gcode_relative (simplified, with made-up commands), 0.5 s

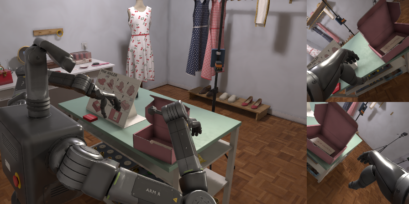R 500 -194 993, 17 5 -98, 95 27 18, 84, tips 15 -3 124, 21 96 125, 4 96 125, -12 97 122, -28 97 106. L 439 231 993, 17 0 -99, -99 0 -17, 63, tips 15 -7 124, 21 -86 126, 4 -86 125, -12 -87 122, -28 -88 109. Base. Camera -204 -765 1516, 63 68 -37, 73 -68 0

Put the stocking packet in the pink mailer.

T1 G91 G1 X0.1 Y0.0 Z-0.1 A0.0 B0.0 C0.0 S83.8
T2 G91 G1 X-7.2 Y61.1 Z-5.7 A-0.1 B-0.8 C7.7 S83.9
T2 M100 (thumb) -0.1 9.3 0.0
T2 M100 (index) 0.0 -9.6 0.0
T2 M100 (middle) 0.0 -10.5 0.0
T2 M100 (ring) -0.1 -9.9 0.0
T2 M100 (little) 0.1 -8.8 -2.9
